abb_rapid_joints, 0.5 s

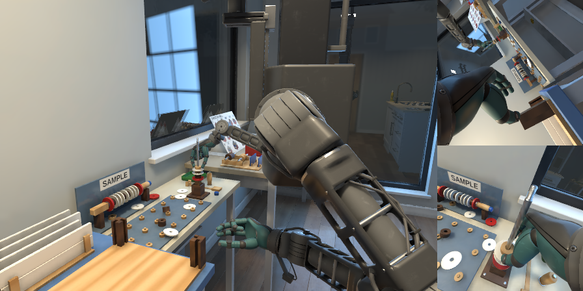R joints -24 38 45 106 66 -72 -2, 390 -571 151, 9 31 -95, 97 -26 1, 20, tips 15 22 124, 15 70 125, 6 45 63, -10 43 55. L joints -44 35 -57 125 -126 -45 21, 188 42 129, 97 23 -2, -23 97 -1, 45, tips 15 -17 124, 24 -77 126, 7 -77 125, -10 -40 66. Torso joints 371. Base. Camera 90 781 557, 14 -97 -22, -99 -15 0
T_ROB_R: MoveAbsJ [-23.6,37.6,44.9,105.6,66.3,-72.0,-2.0], vmax, fine, tool0;
T_ROB_R: g_MoveTo 20.2;
T_ROB_R: Set_thumb [15.4,22.2,124.2];
T_ROB_R: Set_index [14.7,70.0,125.3];
T_ROB_R: Set_middle [6.5,44.8,63.2];
T_ROB_R: Set_ring [-10.0,43.3,55.4];
T_ROB_L: MoveAbsJ [-43.9,34.7,-57.3,125.1,-125.8,-45.0,20.9], vmax, fine, tool0;
T_ROB_L: g_MoveTo 45.5;
T_ROB_L: Set_thumb [15.4,-16.6,124.1];
T_ROB_L: Set_index [23.6,-76.9,125.8];
T_ROB_L: Set_middle [6.5,-77.2,125.4];
T_ROB_L: Set_ring [-10.1,-40.1,65.9];
Set_torso [371.0];
Set_base [0.0,0.0,0.0];

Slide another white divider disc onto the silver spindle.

T_ROB_R: MoveAbsJ [-28.3,34.1,54.1,108.9,71.8,-76.4,-7.3], vmax, fine, tool0;
T_ROB_R: g_MoveTo 36.3;
T_ROB_R: Set_thumb [15.4,11.2,124.2];
T_ROB_R: Set_index [15.7,82.0,125.3];
T_ROB_R: Set_middle [6.5,43.4,73.5];
T_ROB_R: Set_ring [-9.9,40.4,65.3];
T_ROB_L: MoveAbsJ [-43.9,34.9,-57.2,125.2,-125.7,-45.0,21.0], vmax, fine, tool0;
T_ROB_L: g_MoveTo 45.2;
T_ROB_L: Set_thumb [15.4,-16.8,124.1];
T_ROB_L: Set_index [23.7,-76.9,125.8];
T_ROB_L: Set_middle [6.6,-77.0,125.4];
T_ROB_L: Set_ring [-9.9,-40.1,66.2];
